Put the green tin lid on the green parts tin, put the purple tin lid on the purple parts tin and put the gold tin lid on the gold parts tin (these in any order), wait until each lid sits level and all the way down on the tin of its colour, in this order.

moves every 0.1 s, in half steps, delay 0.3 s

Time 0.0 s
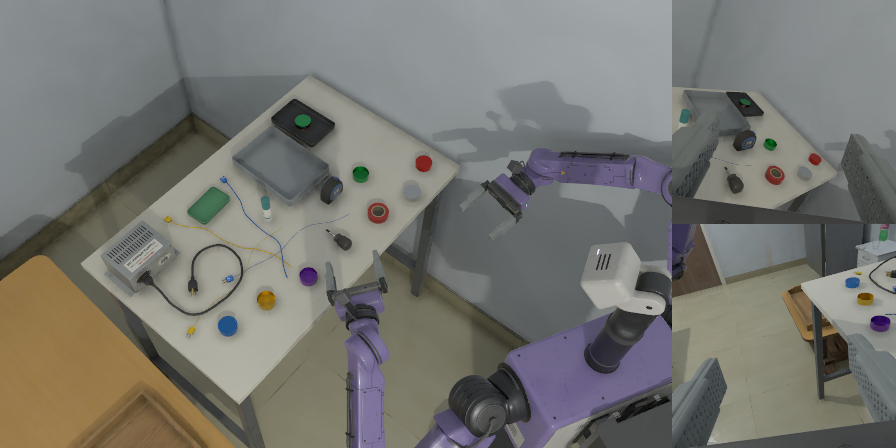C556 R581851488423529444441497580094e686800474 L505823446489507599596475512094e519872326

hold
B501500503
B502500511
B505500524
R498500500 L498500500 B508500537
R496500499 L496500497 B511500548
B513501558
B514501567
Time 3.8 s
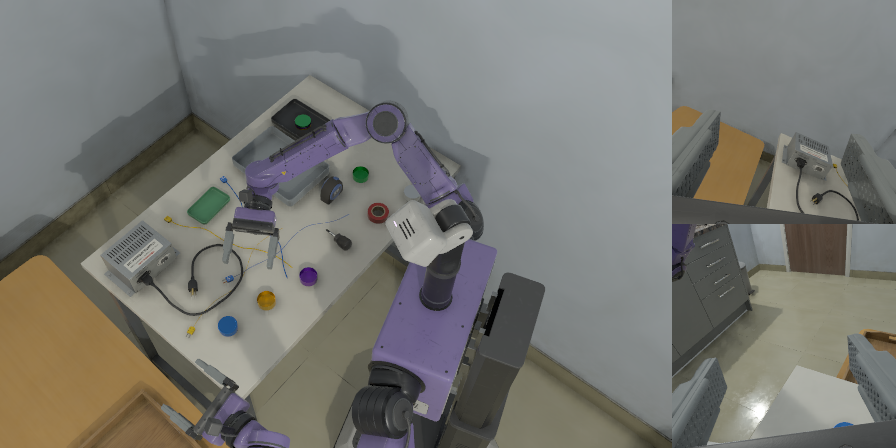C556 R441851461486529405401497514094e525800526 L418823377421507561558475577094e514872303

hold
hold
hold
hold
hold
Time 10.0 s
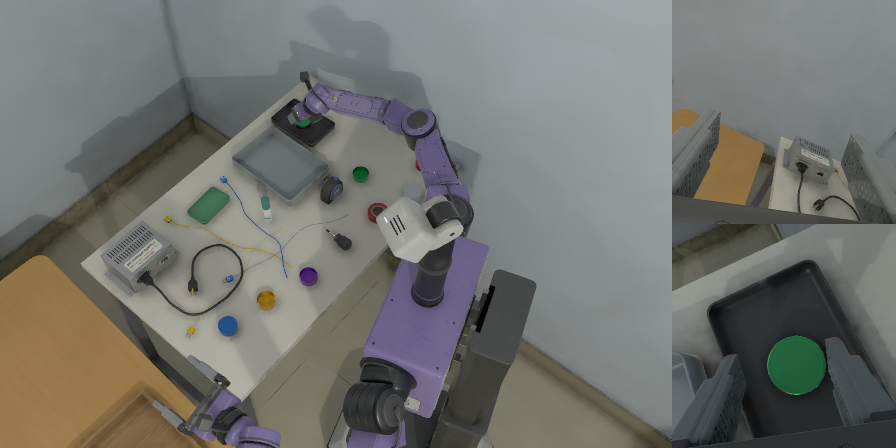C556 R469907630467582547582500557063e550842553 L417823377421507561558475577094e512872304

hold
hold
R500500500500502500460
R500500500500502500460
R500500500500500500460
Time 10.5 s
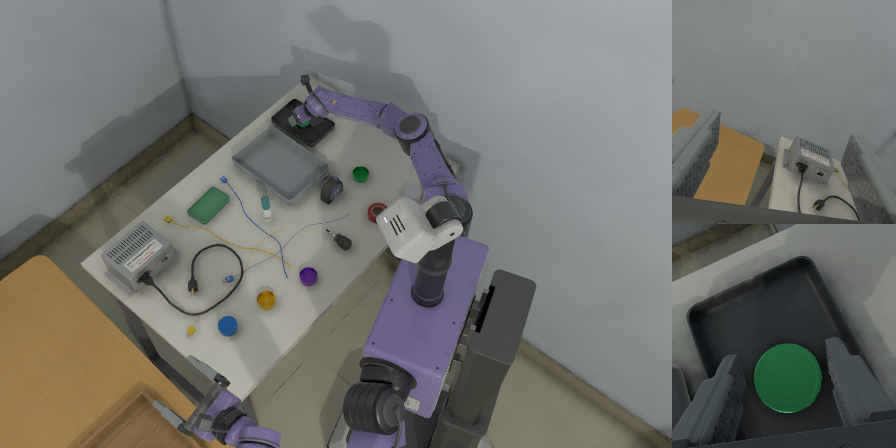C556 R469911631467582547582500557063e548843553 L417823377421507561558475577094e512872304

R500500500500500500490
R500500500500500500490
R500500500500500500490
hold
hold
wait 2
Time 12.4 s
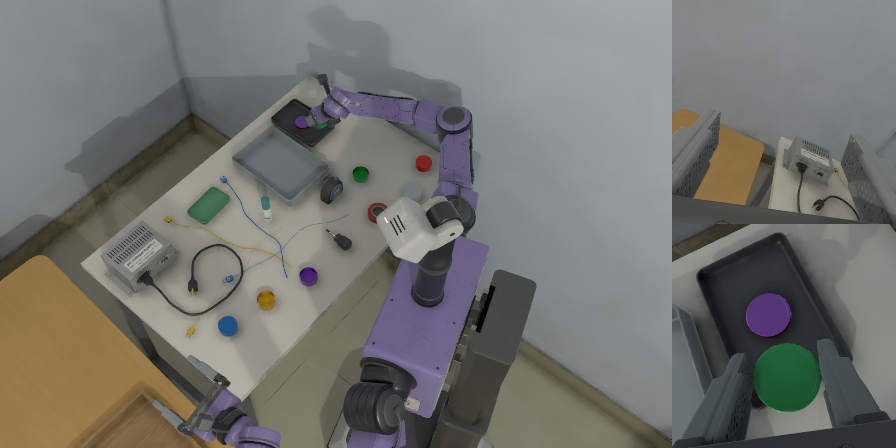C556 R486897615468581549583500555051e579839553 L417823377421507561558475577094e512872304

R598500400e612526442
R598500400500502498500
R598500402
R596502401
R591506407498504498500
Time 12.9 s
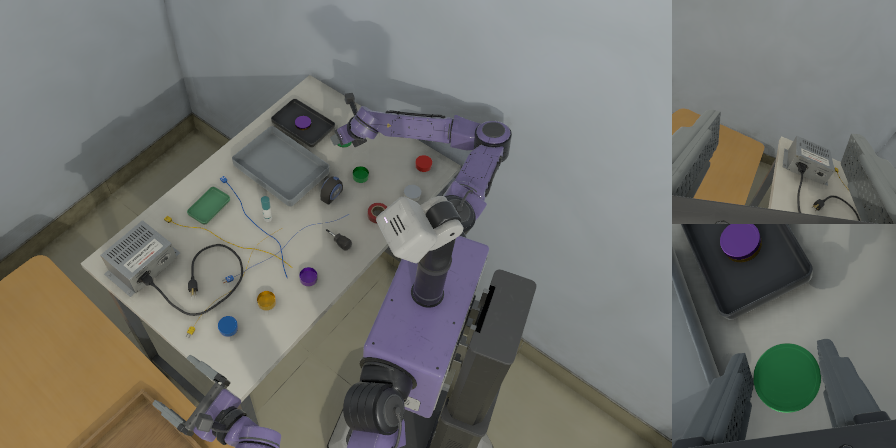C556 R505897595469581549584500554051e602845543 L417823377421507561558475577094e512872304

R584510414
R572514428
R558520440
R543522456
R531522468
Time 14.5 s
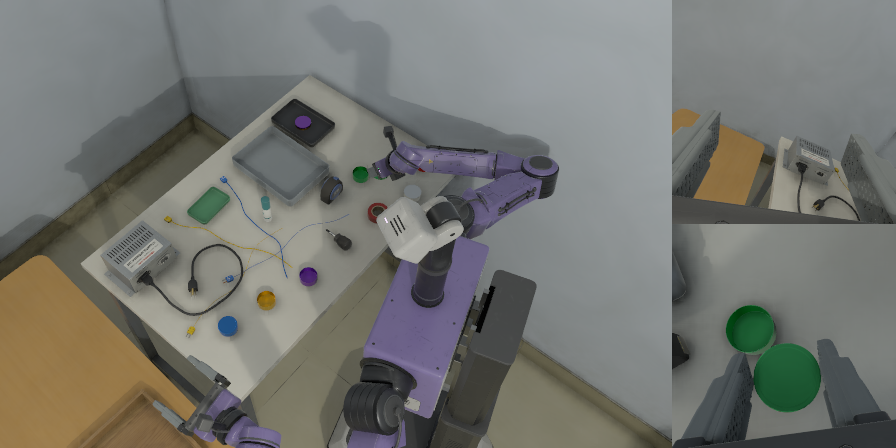C556 R526902572470582549585499552051e622849524 L417823377421507561558475577094e512872304

R454524523
R470528514
R485526506
R493520503
hold
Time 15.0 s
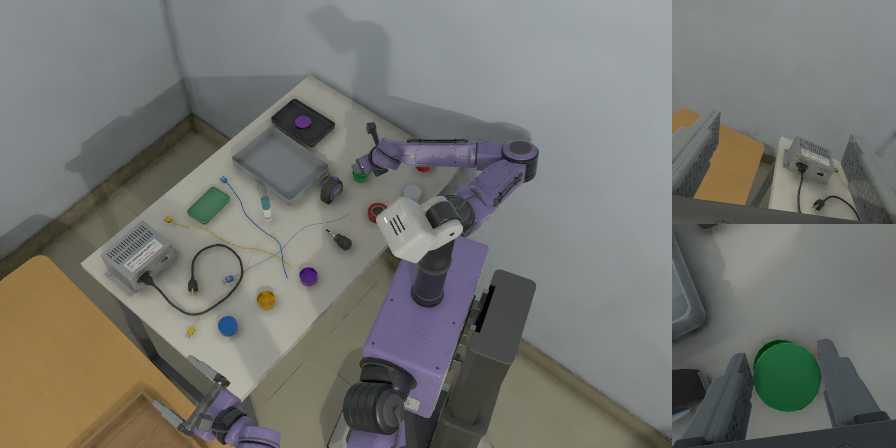C556 R515906578471582549585499552051e612848536 L417823377421507561558475577094e512872304

R500506500
hold
hold
hold
R500504500
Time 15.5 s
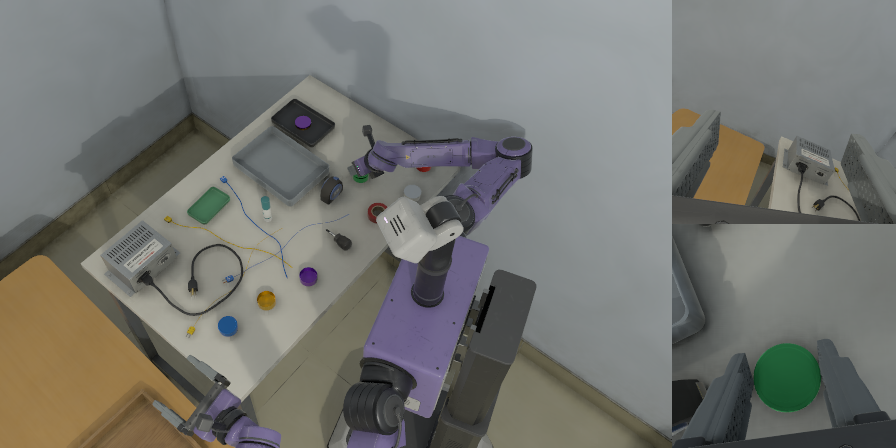C556 R514909579471582549585499552051e611848537 L417823377421507561558475577094e512872304

R500510500
R500514500
R500516500
R500516500
R502516500
hold
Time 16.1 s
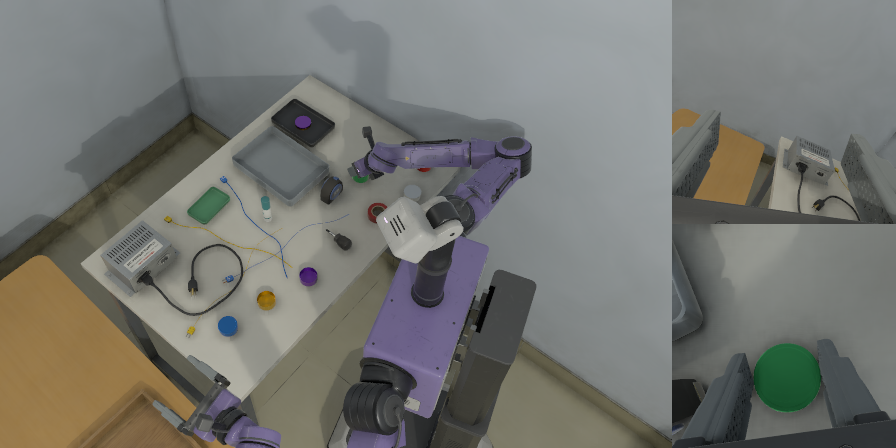C556 R514911579470582549585499552051e611848537 L417823377421507561558475577094e512872304

hold
hold
hold
R502504500498500500514
R500502500498500500512
hold
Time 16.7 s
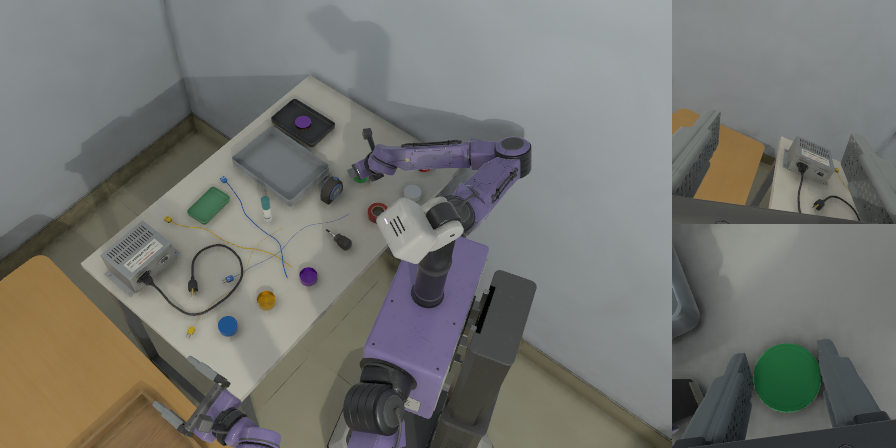C556 R514912579470581550585500552051e611848537 L417823377421507561558475577094e512872304

hold
hold
hold
hold
hold
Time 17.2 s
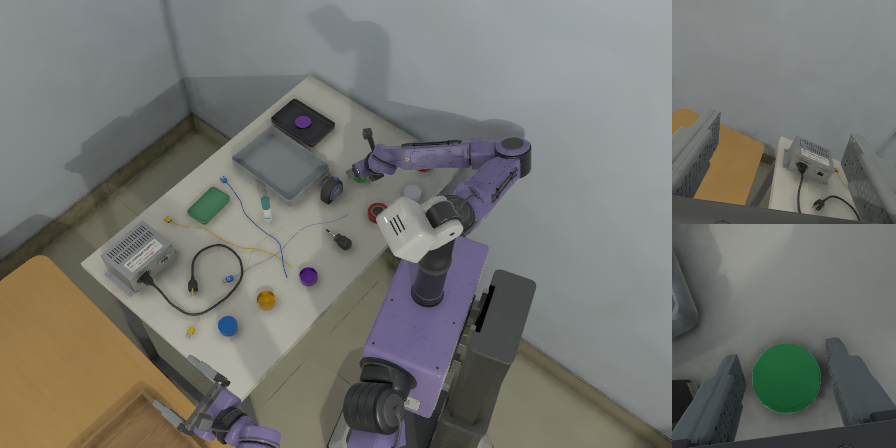C556 R514912579470582549585500552063e611848537 L417823377421507561558475577094e512872304

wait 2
R500478500
R500458502
R490432515
R475422529500500500503
R451432557
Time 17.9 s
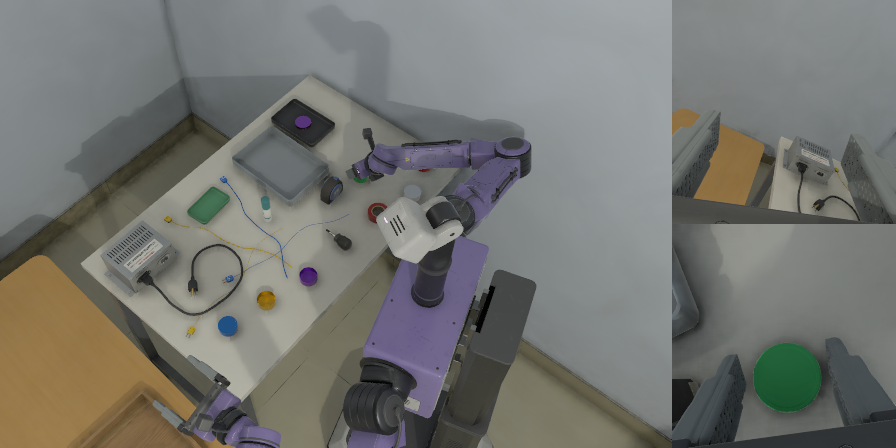C556 R514911579470582549585500552063e611848536 L417823377421507561558475577094e512872304

R429452582
R414474602
R406488609
R404494611
R404498611
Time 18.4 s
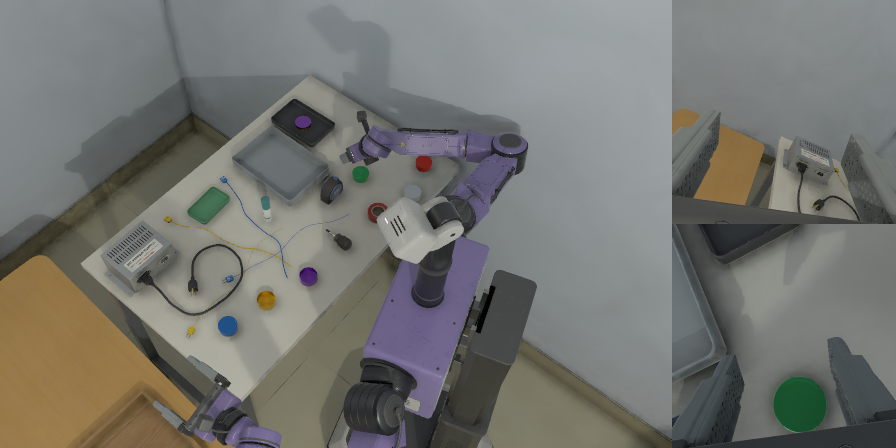C556 R506898588470582549585500552066e602846543 L417823377421507561558475577094e512872304

R404500611502498500500
R406504609
R411510604e373480523
R421518595
R433528579
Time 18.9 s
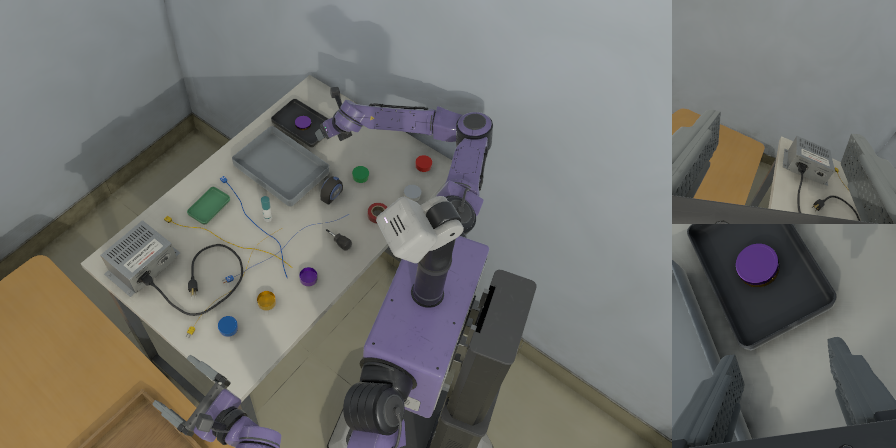C556 R487898609470582548585500553066e579839553 L417823377421507561558475577094e512872304

R446534563
R461532547
R473528534
R485518520
hold
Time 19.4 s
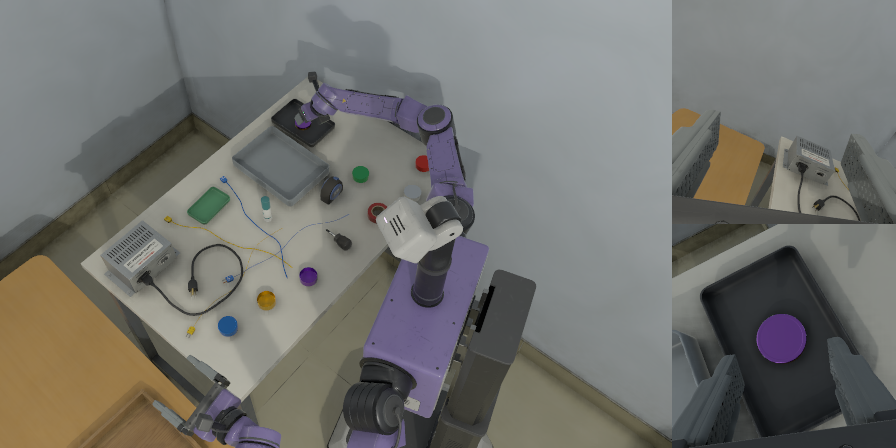C556 R473902626470582548585500553066e557838554 L417823377421507561558475577094e512872303

hold
hold
hold
hold
hold
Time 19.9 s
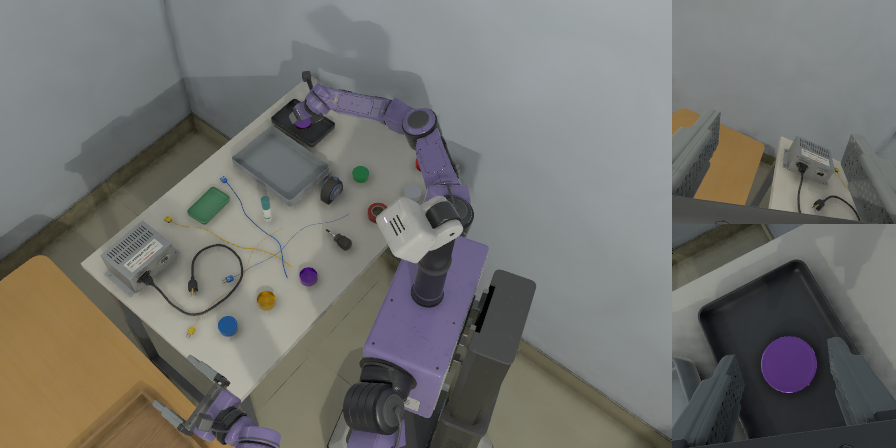C556 R470905629470582549585500553066e553840554 L417823377421507561558475577094e512872304

R502500502
hold
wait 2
R497514506
R495528509500500500497
R492540513
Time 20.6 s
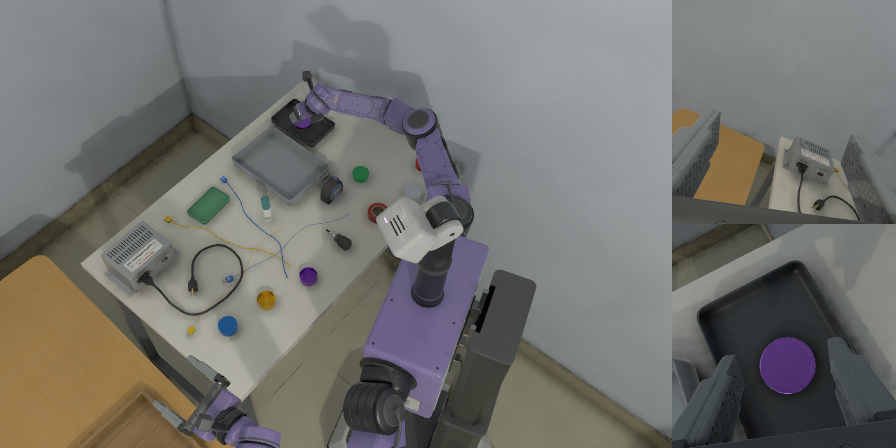C556 R470905629470582549585500553066e553840554 L417823377421507561558475577094e512872304

R492542513
R494534511
R495522505
R497512504
hold
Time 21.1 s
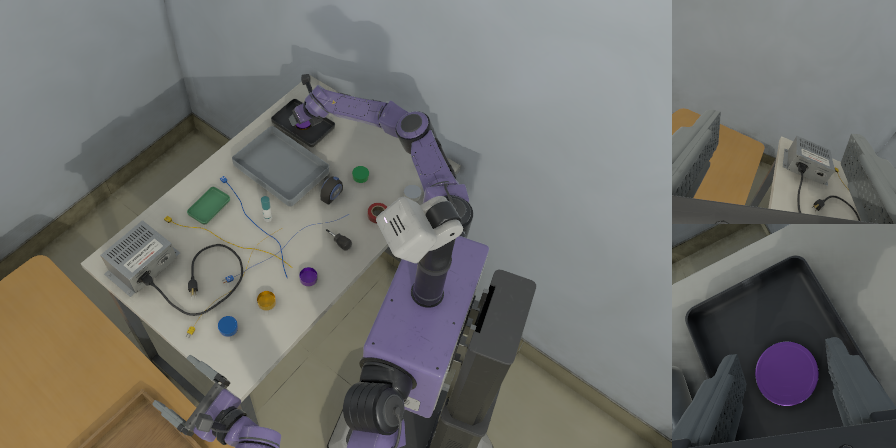C556 R469911631470582549585500553063e548843553 L417823377421507561558475577094e512872304

hold
R500500500500500500460
R502500500500500500460
R502498500500500500460
R502498500500500500490
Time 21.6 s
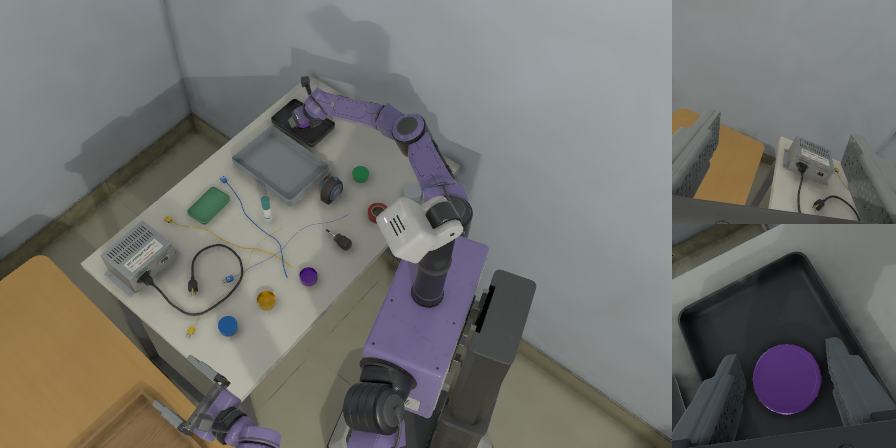C556 R469913632470582549585500553051e547844552 L417823377421507561558475577094e512872304

R500498500500500500490
R500500500500500500490
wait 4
R500480498500496500500
R498458498500492500500
R498426498500486500500
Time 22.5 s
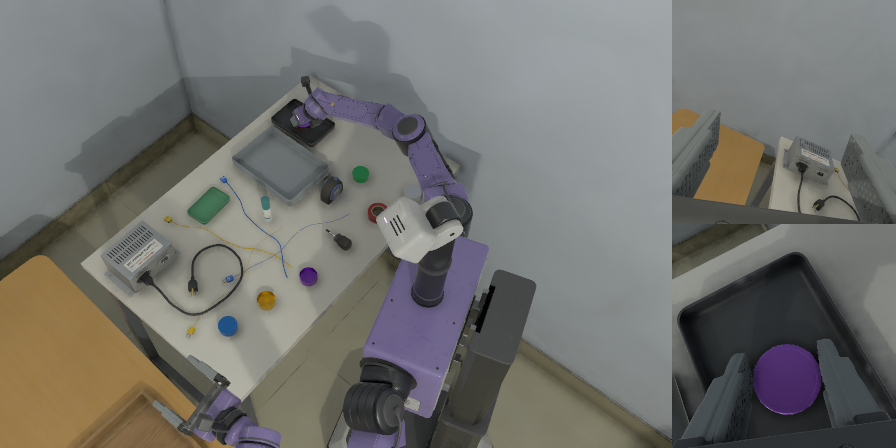C556 R469913632470582549585500553051e547844552 L417823377421507561558475577094e512872304

R498402498500482500500
R499382492500478500500
R499372482498476500500
R499376455498474500500
R499392425498474500500
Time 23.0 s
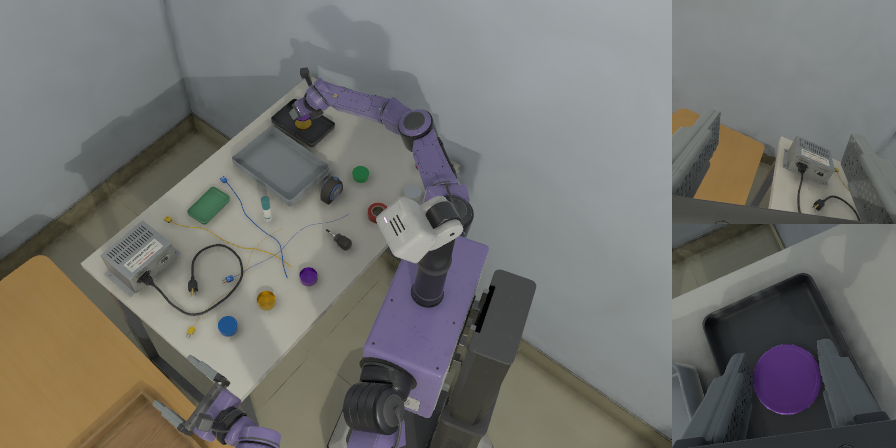C556 R469899631465582546580500560051e551839554 L417823377421507561558475577094e512872304

R502422395500474500500
R503452373500474500500
R505478361500474500500
R504492355498474500500
R504500353498474500500
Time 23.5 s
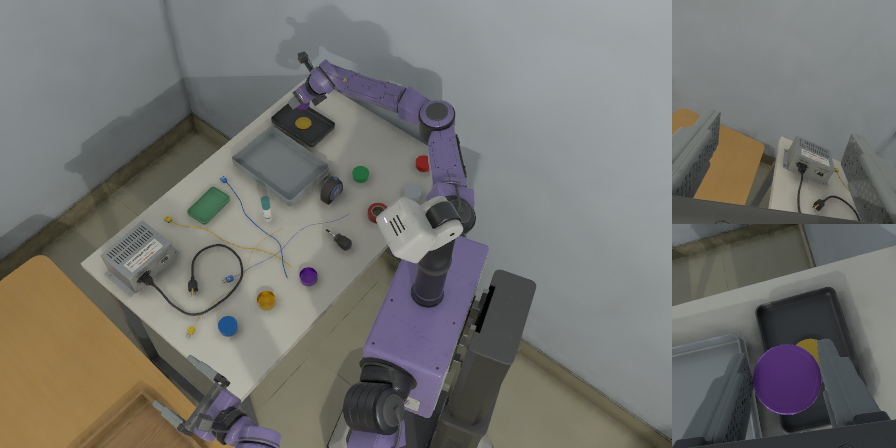C556 R469880617458582540568500573051e565833554 L417823377421507561558475577094e512872304

R505502351498474500500
R507502349498474500500
R507502349498472500500
R506506351498472500500
R505510351498472500500
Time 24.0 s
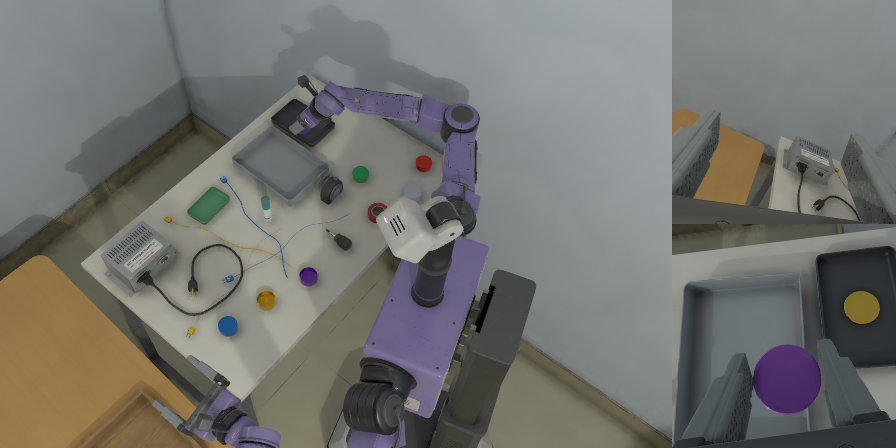C556 R470878589452581532555500584051e578836553 L417823377421507561558475577094e512872304

R504520353498474500500
R506532355498474498500
R505548359498474498500
R506560365498474500500
R505570371498474500500
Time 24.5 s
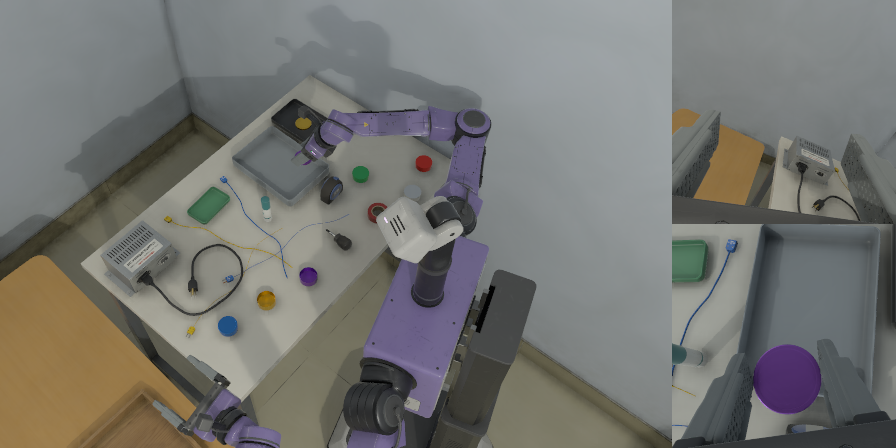C556 R471880561447582523539500592051e584839552 L417823377421507561558475577094e512872303

R506576380498474500500
R506572392498476500500
R505566404500478500500
R504554420500482500500
R503544438500486500500
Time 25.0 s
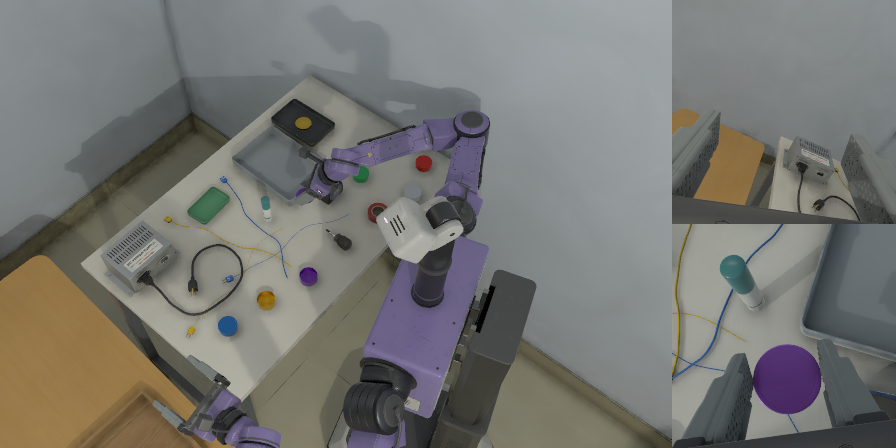C556 R472893536444582513523500597051e583840552 L417823377421507561558475577094e512872303

R502528460
hold
hold
hold
hold
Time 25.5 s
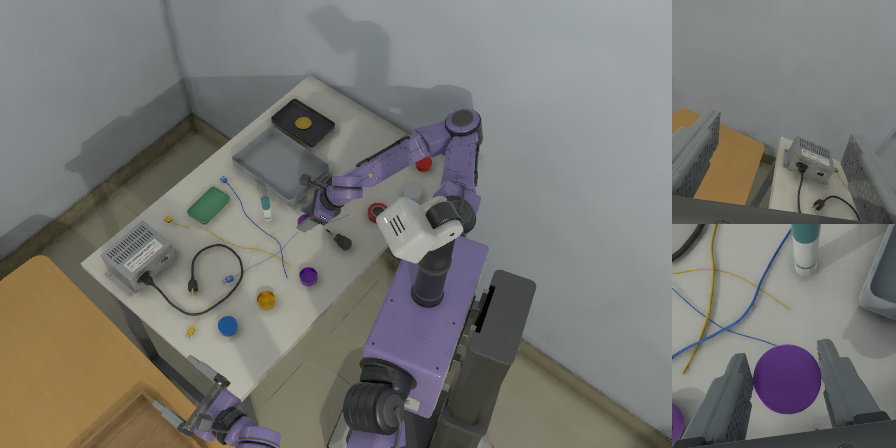C556 R473902524443582508514500599051e579839553 L417823377421507561558475577094e512872304

B496500500
B484500500
B469500500
B460500500
B464500500
B479500500
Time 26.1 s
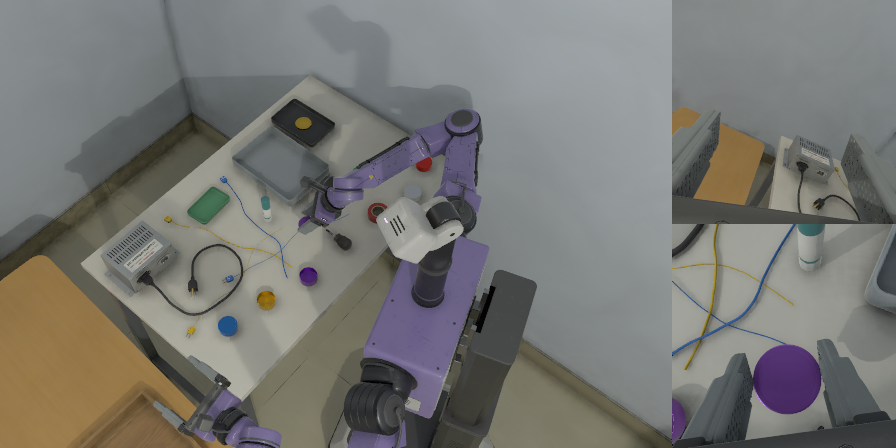C556 R475903523444582508514500599051e584839551 L419824377421508561558475577094e517872301

hold
hold
hold
hold
hold
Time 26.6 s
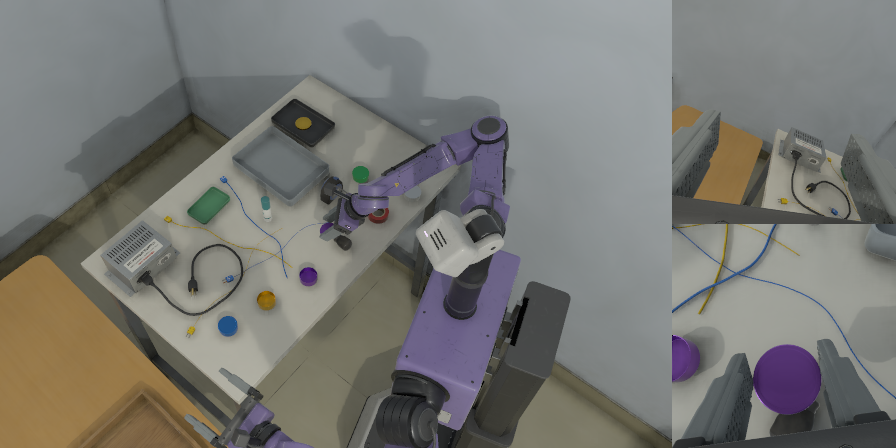C556 R487902518443582508514500599051e593839547 L431823371421507561558475577094e526872297

hold
hold
hold
hold
hold
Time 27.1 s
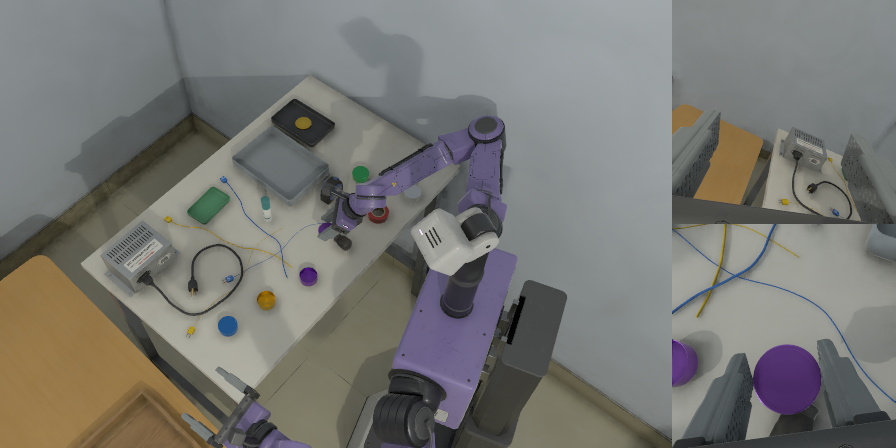C556 R487902518443582508514500599051e593839547 L431823371421507561558475577094e526872298

R495500483
R483502463
R473504435
R464506416
R459506399
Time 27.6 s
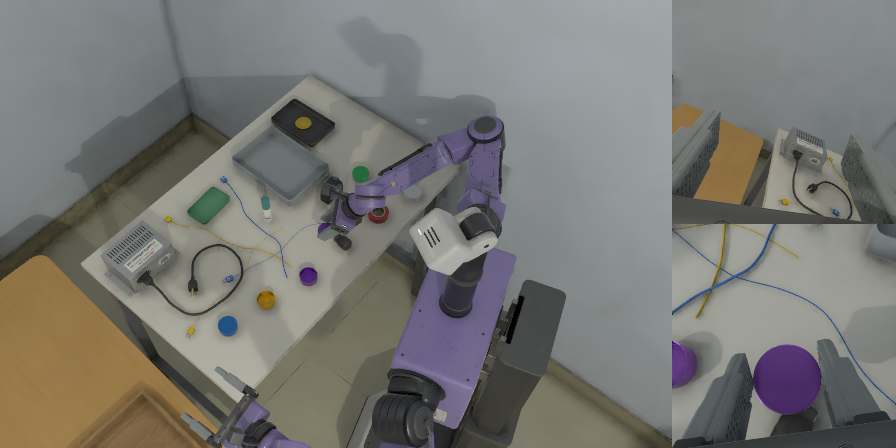C556 R487902517443582508514500599051e591839547 L431823371421507561558475577094e526872298

R456508392
R457510394
R462512407
R472520429
R481526453
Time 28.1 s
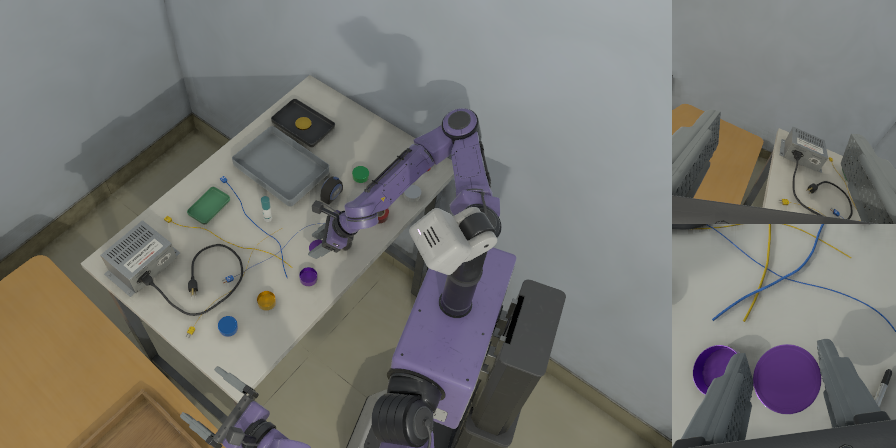C556 R479903500443582509514499599051e569833548 L431823371421507561558475577094e526872298

R490528474
R496524489
hold
hold
hold
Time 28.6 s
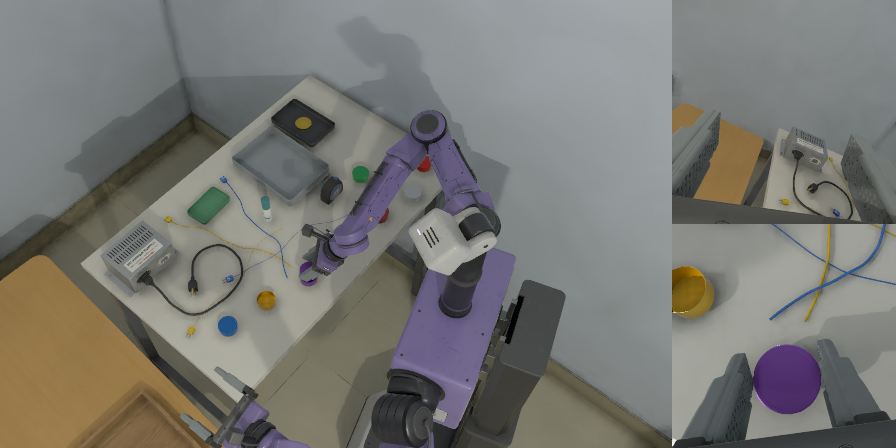C556 R475907489443582508514500599051e556833545 L431823371421507561558475577094e526872298

hold
R500506500
R500510500
R500516500
R500516500
R500518500
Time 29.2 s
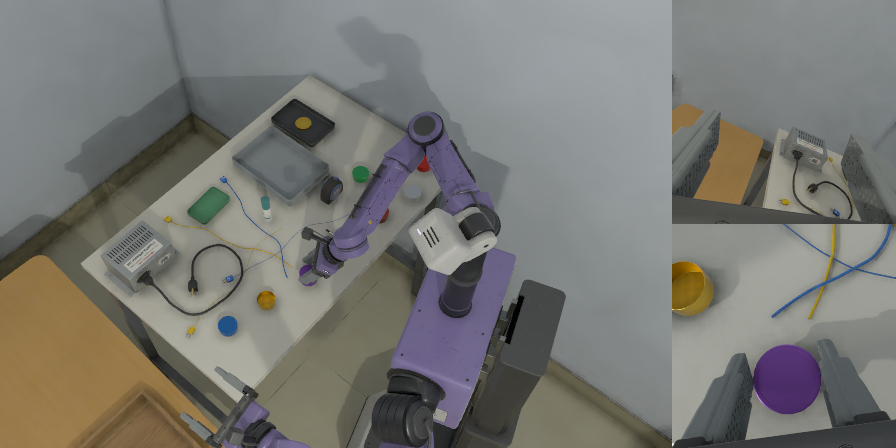C556 R475909488443582508514500599051e555834545 L431823371421507561558475577094e526872298

R500516500
hold
hold
hold
hold
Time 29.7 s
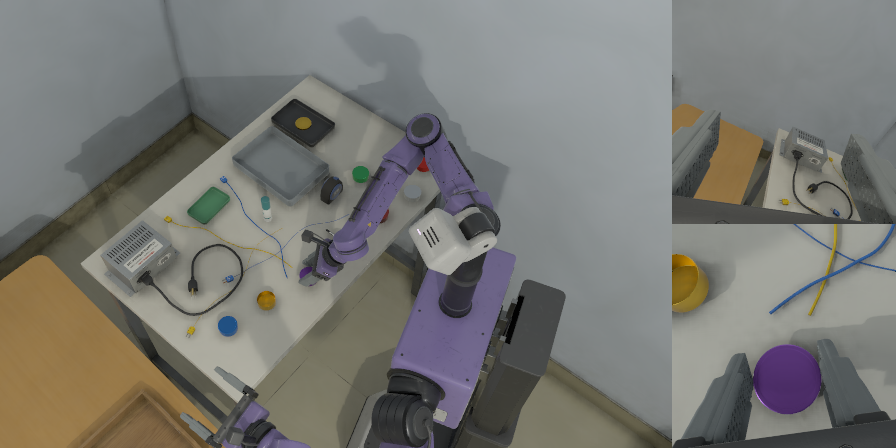C556 R474912488443582508514500599051e554835545 L431823371421507561558475577094e526872298

R500502500500500500514
R500500500500500500512
hold
hold
hold
hold
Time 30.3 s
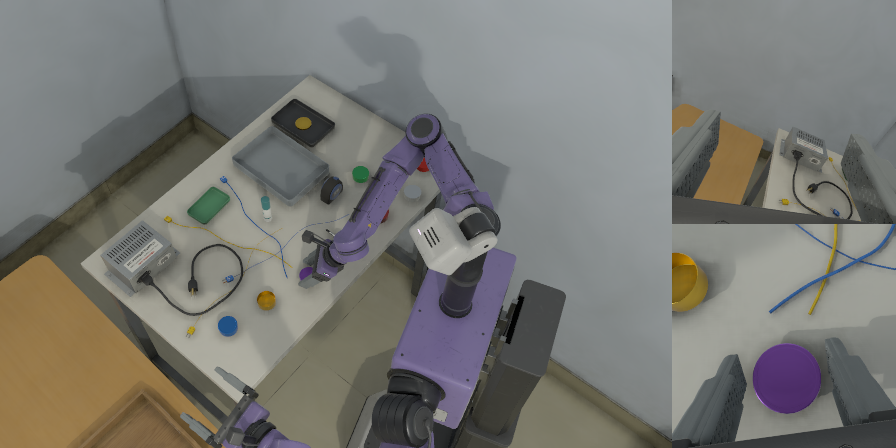C556 R475912488443582508514500599063e554835545 L431823371421507561558475577094e526872298

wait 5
R500498500
hold
hold
hold
R500480500500504500500
R500456502500508500500
R499424504500512500500
R502406512500516500500
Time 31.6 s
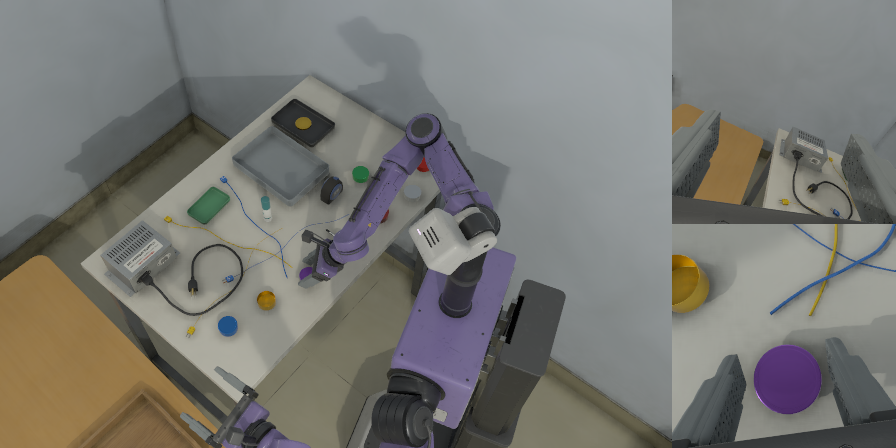C556 R474912488443582508514500599063e554835545 L431823371421507561558475577094e526872298

R504400541500518500500
R505410576500522500500e569478515
R508434608500524500500e586498517
R510460631500524500500
R511482643500524500500
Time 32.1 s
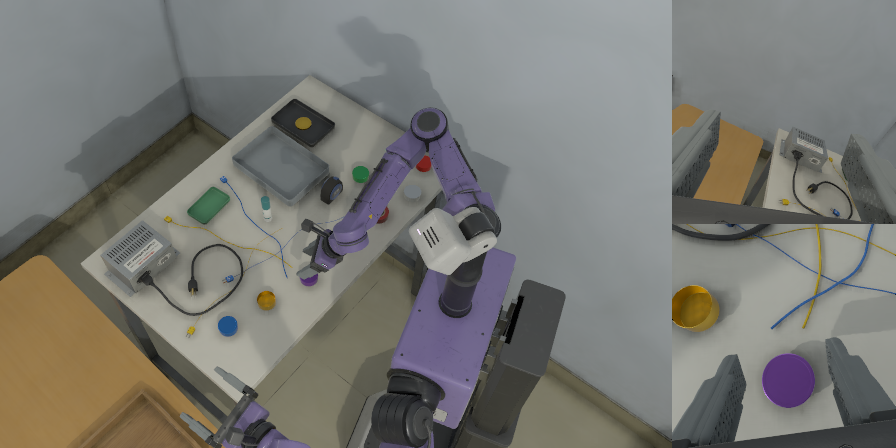C556 R475897491444582513523500597063e560828545 L431823371421507561558475577094e526872298

R510492649500524500503
R510498649500524500500
R512500649502524500500
R512500647502524500500
R512500649502524500500
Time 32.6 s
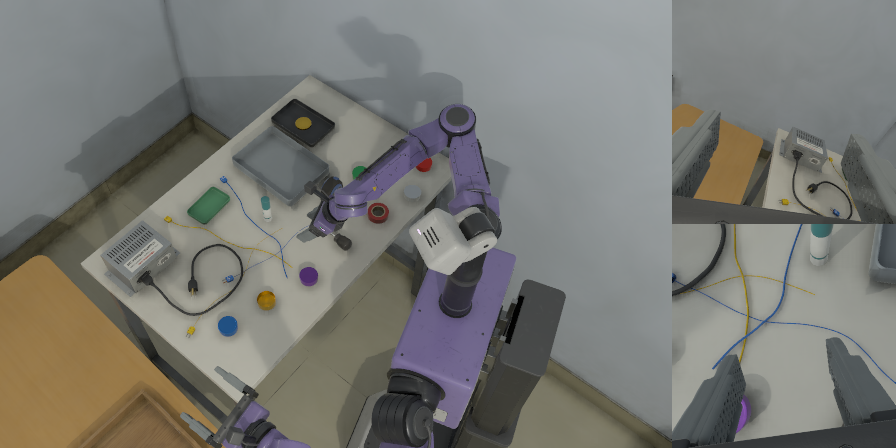C556 R476890517447582522538500592066e578832548 L431823371421507561558475577094e526872298

R512500649500524500500
R512500649500524500500
R512500647502524500500
R512500647502524500500
R512500647502524500500
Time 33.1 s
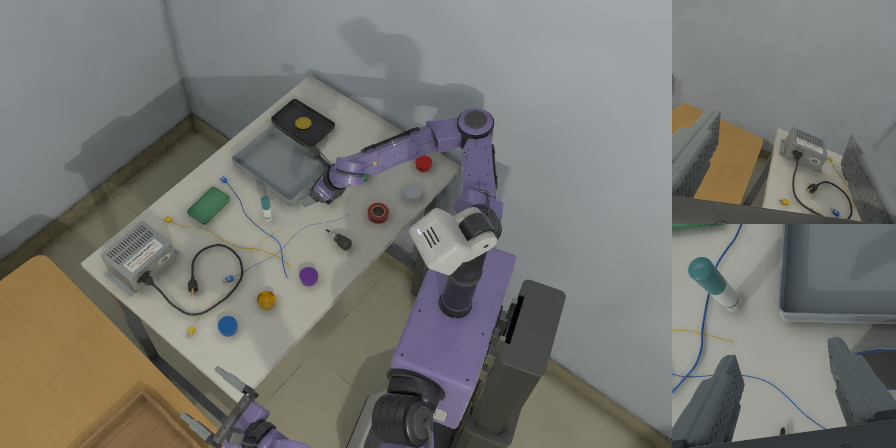C556 R478890546451582530552500585066e587835548 L431823371421507561558475577094e526872297

R512498647502526500500
R514500648500526500500
R512502647502524500500
R512510647502524500500
R512518646502524500500
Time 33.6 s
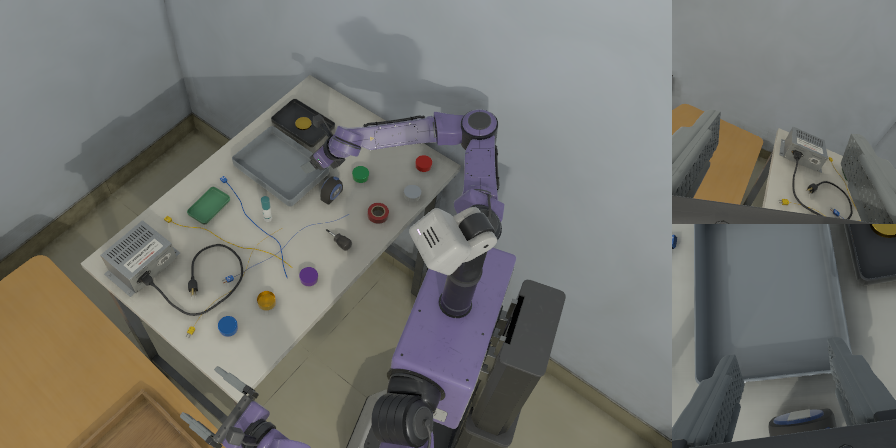C556 R480890575456581538566500576066e587835548 L431823371421507561558475577094e526872297

R511532639502524500500
R512542633502522500500
R511550617502522502500
R509552600502518502500
R506548580502516502500
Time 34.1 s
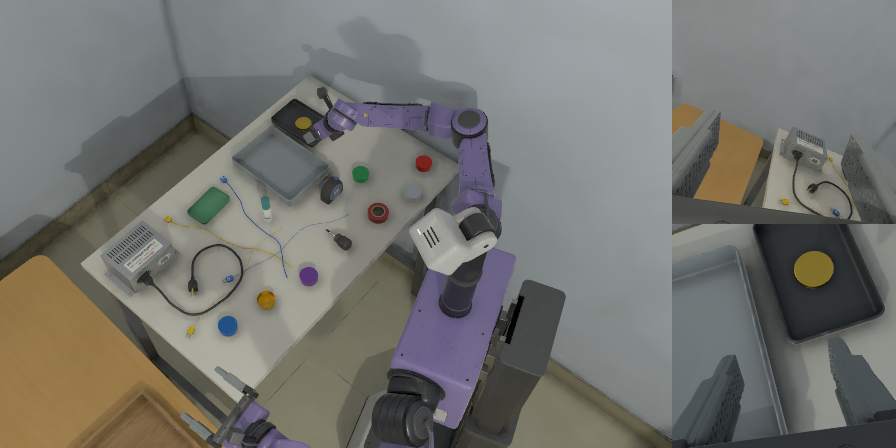C556 R482893603463582545577500564066e578834548 L431823371421507561558475577094e526872297

R505540561502512500500
R502526539
hold
R499506506500502500500
hold
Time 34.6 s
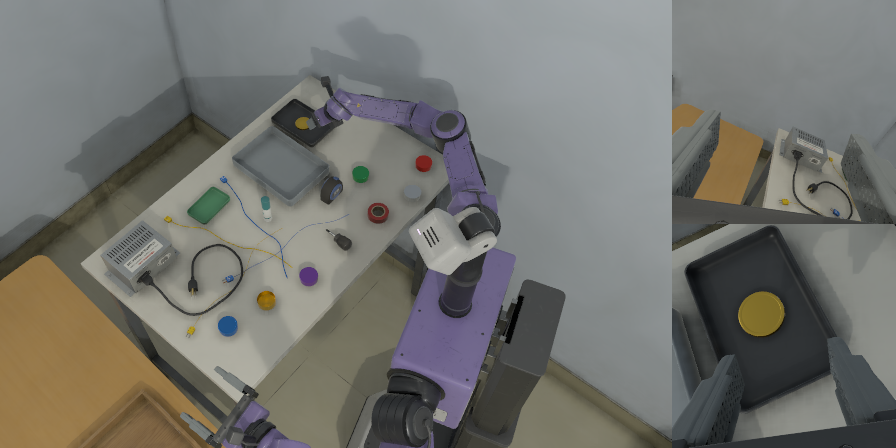C556 R484902622468581549584500555066e568837548 L431823371421507561558475577094e526872297

hold
hold
B504500500
B516500500
B531500500
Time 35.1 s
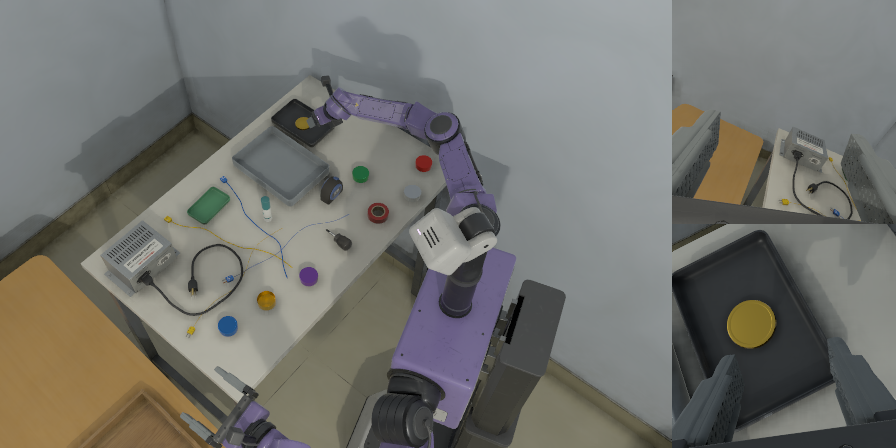C556 R484903623469581549584500554066e567837548 L431823371421507561558475577094e526872297

B539500500
B535500500
B521500500
hold
hold
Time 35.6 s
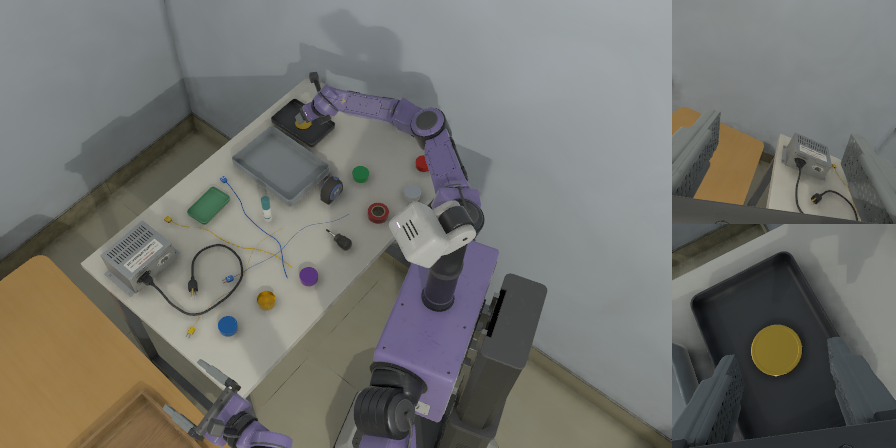C556 R471904629469581549584500554066e554837553 L417824377421508561558475577094e513872303

hold
hold
hold
hold
hold
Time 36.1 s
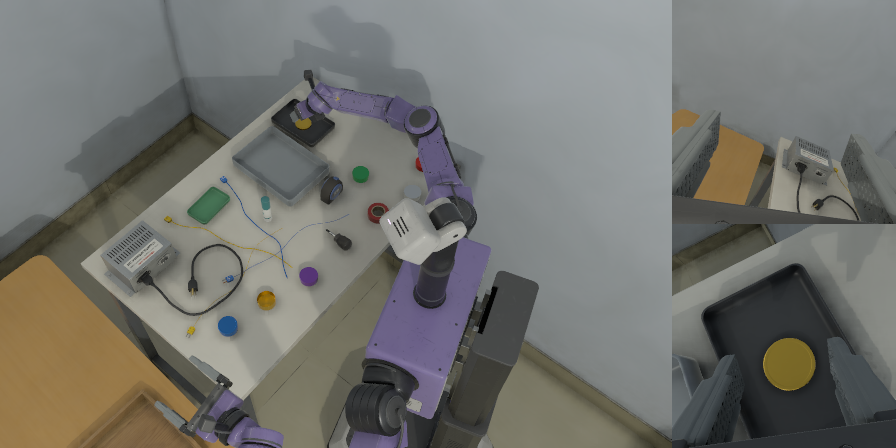C556 R470903629468581549584500554066e553837554 L417823377421507561558475577094e512872303

hold
hold
hold
R497512504
R499522506500500500497
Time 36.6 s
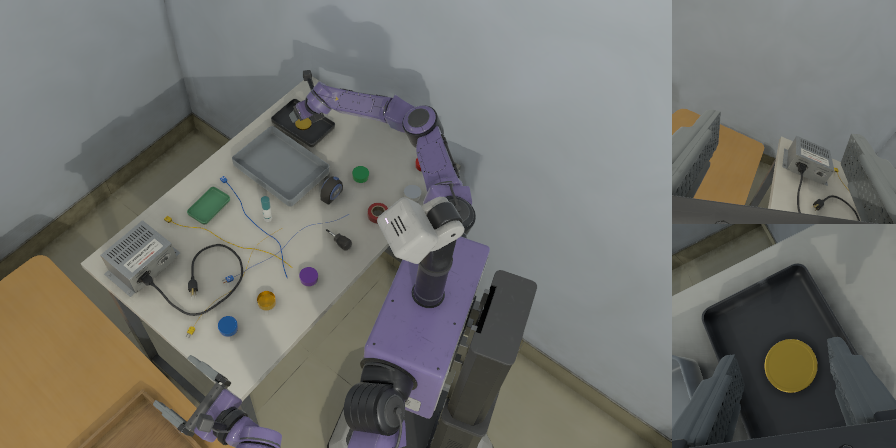C556 R470903629469581549584500554066e553837554 L417823377421507561558475577094e512872303

R497538510
R494548513
R494548513
R494540511
R497528508
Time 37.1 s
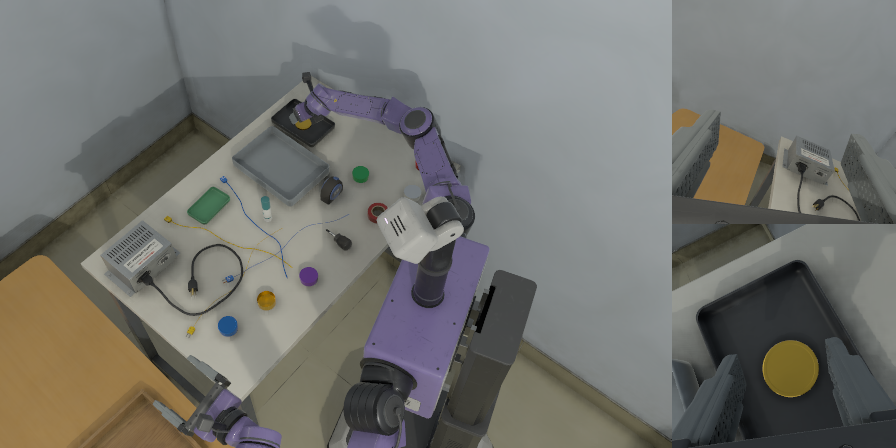C556 R470908630469581549584500554063e550840553 L417823377421507561558475577094e512872303

R497518504
hold
hold
hold
R500500500500500500460
